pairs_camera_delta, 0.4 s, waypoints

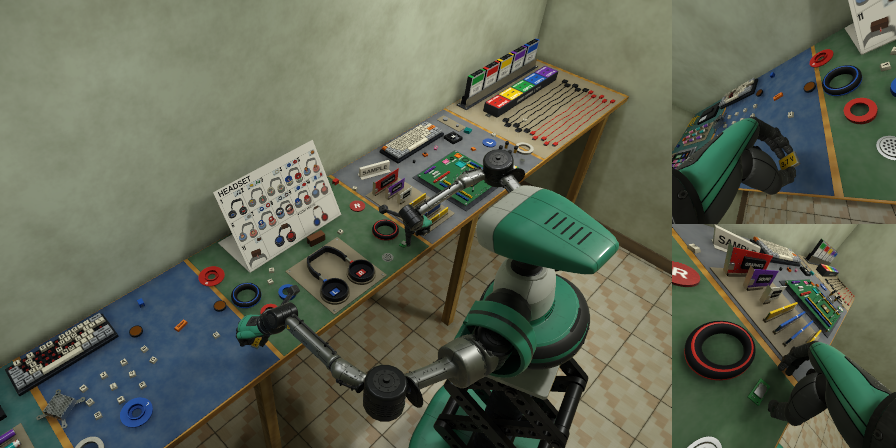R 268 47 1959, -1 71 70, 46 -62 64, 46, tips 15 16 124, 24 77 126, 6 77 125, -10 40 66, -21 39 60. L -225 330 1575, 0 71 70, 92 27 -27, 18, tips 15 -30 124, 24 -63 126, 6 -64 125, -10 -41 62, -21 -40 55. Base. Camera 1426, 0 -72 -70

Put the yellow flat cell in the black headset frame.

R: position x=+3 y=-9 z=-4 rotation rx=-0.2 ry=-24.6 rz=-24.7 grip=+1 thumb thumb_x=+0 thumb_y=+0 thumb_z=+1 index index_x=+0 index_y=-1 index_z=+0 middle middle_x=+0 middle_y=+0 middle_z=+0 ring ring_x=+0 ring_y=+0 ring_z=-1 little little_x=+1 little_y=+0 little_z=-1 | L: position x=-3 y=+1 z=-8 rotation rx=-0.1 ry=+0.0 rz=+0.0 grip=-15 thumb thumb_x=+1 thumb_y=-6 thumb_z=-1 index index_x=-1 index_y=+4 index_z=-1 middle middle_x=+0 middle_y=+2 middle_z=-1 ring ring_x=+0 ring_y=+0 ring_z=+0 little little_x=+0 little_y=+0 little_z=+0
